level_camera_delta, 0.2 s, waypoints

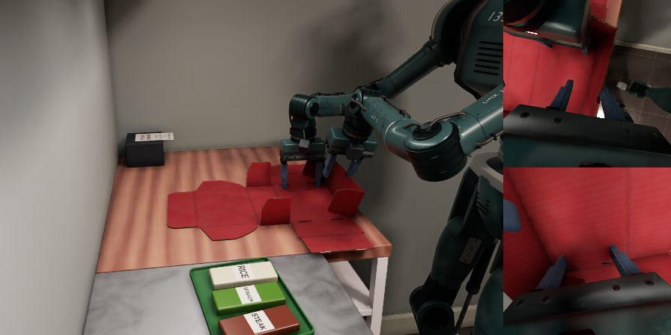R 133 493 1230, 0 100 0, -99 0 -17, 80. L 217 437 1160, -21 92 32, 97 16 16, 51. Base. Camera 508, 0 34 94, 100 0 0

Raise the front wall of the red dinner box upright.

R505513501501500499501 L479501496503499486499 B500500500
